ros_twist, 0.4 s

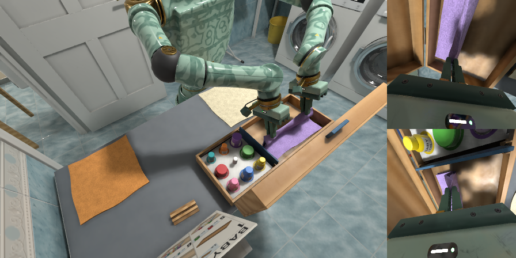R 623 -75 877, 38 1 -92, -92 0 -38, 4. L 627 108 874, 38 1 -93, -93 0 -38, 5. Base. Camera 789 -468 1422, -52 27 -81, 56 83 -8

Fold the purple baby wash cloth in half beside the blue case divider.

right_twist: {linear: {x: -0.043, y: -0.001, z: -0.045}, angular: {x: 0.00, y: 0.00, z: 0.00}}
right_gripper: {position: 0.002}
left_twist: {linear: {x: -0.046, y: -0.001, z: -0.044}, angular: {x: 0.00, y: 0.00, z: 0.00}}
left_gripper: {position: 0.003}
cmd_vel: {linear: {x: 0.000, y: 0.000}, angular: {z: 0.000}}
